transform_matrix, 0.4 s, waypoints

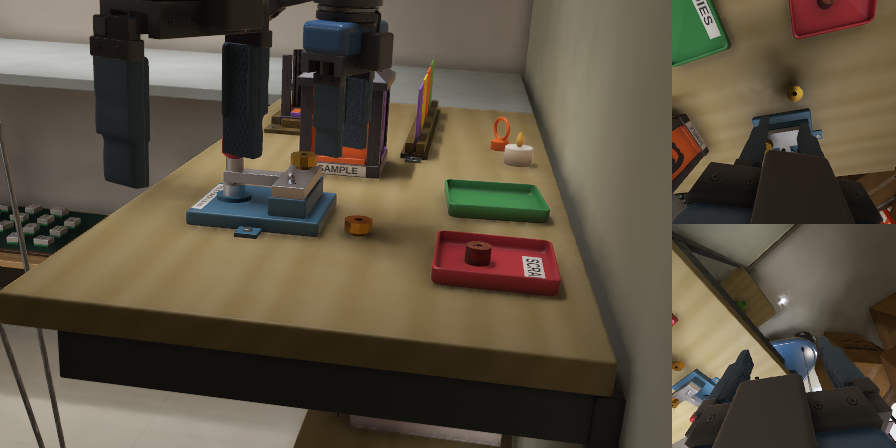R 570 -79 157, 0 0 -100, 0 -100 0, 94. L 460 267 93, 0 0 -100, 6 -100 0, 42. Camera 933 -463 280, -52 80 -31, 83 56 5
right matrix: 1.000 0.000 0.000 0.570 0.000 -1.000 -0.001 -0.079 0.000 0.001 -1.000 0.157; gripper: 0.094
left matrix: 0.998 0.060 -0.001 0.460 0.060 -0.998 0.003 0.267 -0.001 -0.003 -1.000 0.093; gripper: 0.042

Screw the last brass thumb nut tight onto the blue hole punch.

right matrix: 1.000 0.000 0.000 0.570 0.000 -1.000 0.000 -0.079 0.000 0.000 -1.000 0.157
left matrix: 0.645 0.764 -0.002 0.493 0.764 -0.645 -0.004 0.256 -0.005 0.001 -1.000 0.071
